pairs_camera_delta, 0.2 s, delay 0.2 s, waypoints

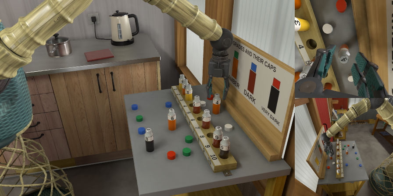R 298 -22 1100, 6 87 48, 93 13 -34, 50. Base. Camera 1497, -7 -87 -49

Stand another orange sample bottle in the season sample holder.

position x=+2 y=+21 z=+12 rotation rx=+0.0 ry=+0.1 rz=-0.1 | base forward=+0 left=+0 turn_left=+0.0
